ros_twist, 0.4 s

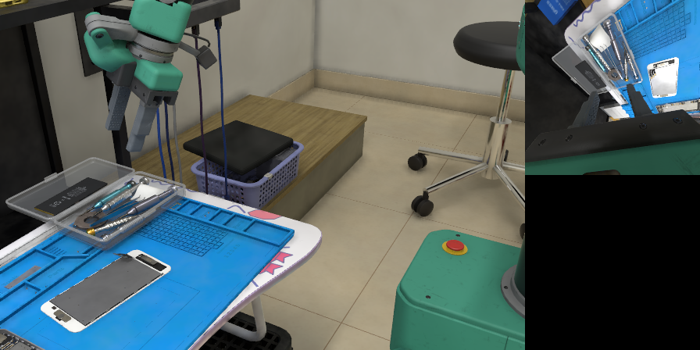R 600 370 566, 32 21 -93, -92 32 -24, 50. Camera 57 906 879, 45 -76 -46, -86 -50 -1

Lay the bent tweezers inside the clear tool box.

finished: true
